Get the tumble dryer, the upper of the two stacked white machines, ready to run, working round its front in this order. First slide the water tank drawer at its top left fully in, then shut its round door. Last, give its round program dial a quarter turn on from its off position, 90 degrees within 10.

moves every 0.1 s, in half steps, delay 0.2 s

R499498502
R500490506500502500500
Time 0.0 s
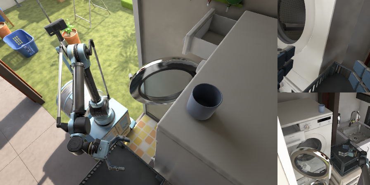C557 R470694290598510485484503401120

R504478514499506497500
R510458527497514497500
R519436538495520496500
R520418547494524498500
R519406549494524498500
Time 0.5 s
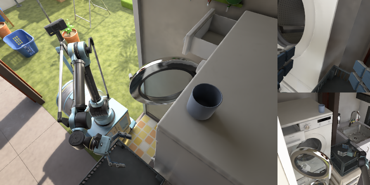C557 R473686295597509476475501403120

R517402550495524496500
R515400548496522494500
R513400547496522494500
R513400547495520496500
R513400549495518496500
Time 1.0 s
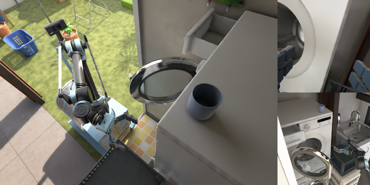C557 R479660307589506455455498410120

R513400547496516494500
R515400549496514494500
R515402554498512495500
R516408556498512495500
R517416555498510495500
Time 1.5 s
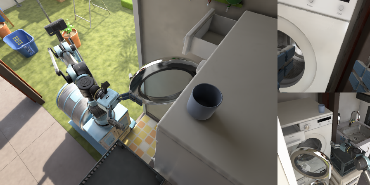C557 R484635320582503442442497418120

R520424558498508495500
R520432560498506495500
R520438560497506497500
R521444560499504497500
R523452563499504497500
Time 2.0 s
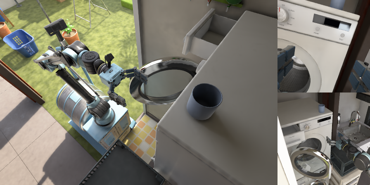C557 R489616335576500435435498424120

R522458565
R524464565499502497500
R523468567499502497500
R524472572501502498500
R525476574501502498500
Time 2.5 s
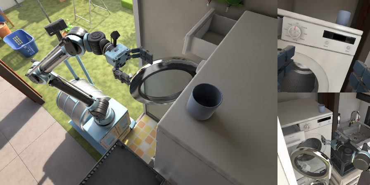C557 R495605351573499432432499427120

R528480577501502498500
R529484582500502500500
R529488588500502500500
R531492595500502500500
R535496601500502500500
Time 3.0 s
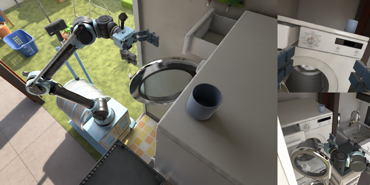C557 R502600371571499430430500429120

R534502598500502500500
R529504588500502500500
R521504567
R515502543
R507502523500500500500
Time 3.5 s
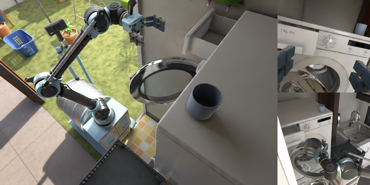C557 R509601394570500428428500430120

R502500511
hold
hold
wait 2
R496498505
R495496507
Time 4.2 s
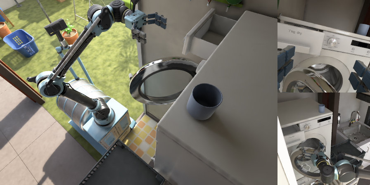C557 R511601396570500428428500430120

hold
hold
hold
R510500508500500500465
R526502511500502500460
R550504513500502500460
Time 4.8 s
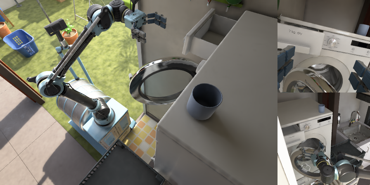C557 R511601397570500428428500430119

R569504513500502500460
R581506509500502500460
R583504505500502500460
R573504496500502500469
R565504489500502500500
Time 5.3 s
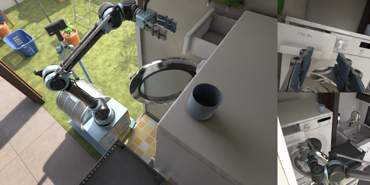C557 R528603399568500427427500432035

R556502479
R550500473
R548498464
R554498459
R556498454
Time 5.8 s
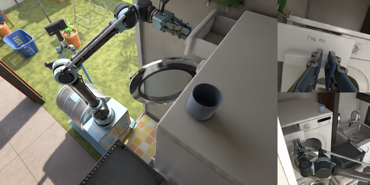C557 R545604393567500426426500433013

R556498456
R547500461
R538500469
R529498478
R522498484
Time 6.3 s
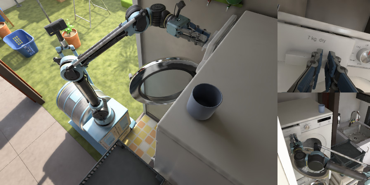C557 R559604381567500426426500433014

R517498489
R511498491
R508498494
hold
R504498495498502499500
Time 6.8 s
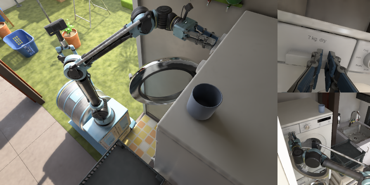C557 R564604377568501426426500432013

R504498495
hold
R503498497
R494498506
R478498520
